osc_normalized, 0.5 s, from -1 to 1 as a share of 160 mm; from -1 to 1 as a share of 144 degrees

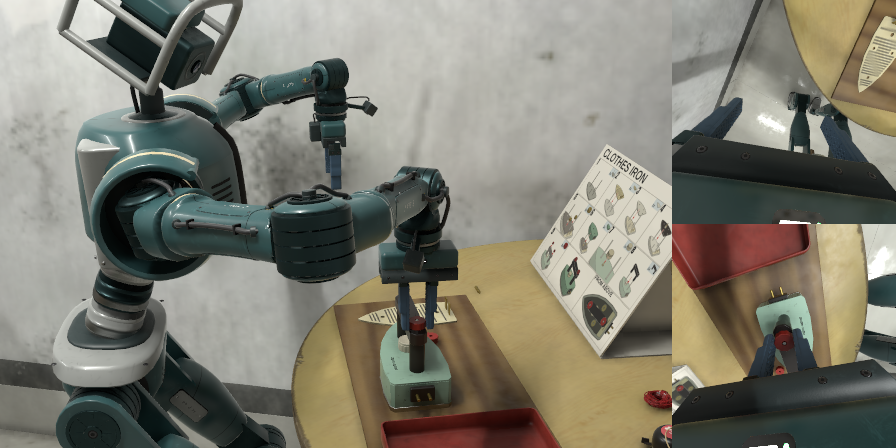R 414 -214 925, -1 0 -100, -100 5 1, 26. L 341 297 1009, 0 1 -100, 0 -100 -1, 110. Base. Camera 203 -1235 1467, 9 93 -35, 99 -10 -4

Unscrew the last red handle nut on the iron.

[0.000, 0.004, 0.000, 0.002, -0.003, 0.384, 1.00, 0.000, 0.000, 0.000, 0.000, 0.000, 0.000, -1.00, 0.000, 0.000, 0.000]
